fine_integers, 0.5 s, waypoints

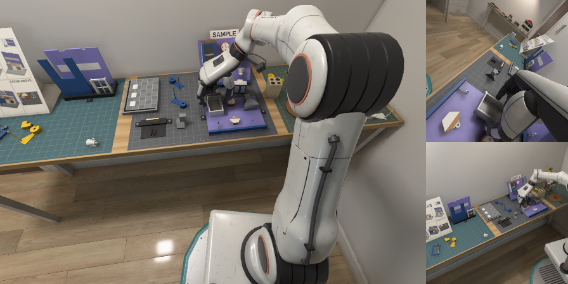R 567 204 46, 0 -1 -100, -24 97 -1, 41, tips 21 23 176, 21 109 178, 9 62 104, -14 56 90, -31 56 80. Base. Camera 13 163 581, 56 5 -83, 9 -100 0
56684,20379,4646,-3762,31181,-94,4131,2086,2277,17642,2118,10900,17770,897,6177,10412,-1423,5649,9018,-3098,5619,7997,0,0,0

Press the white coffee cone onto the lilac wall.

56703,20418,8065,-3738,31206,-94,4154,2086,2222,17644,2122,10908,17767,898,6219,10560,-1423,5649,9318,-3052,5607,8414,-1,8,-1
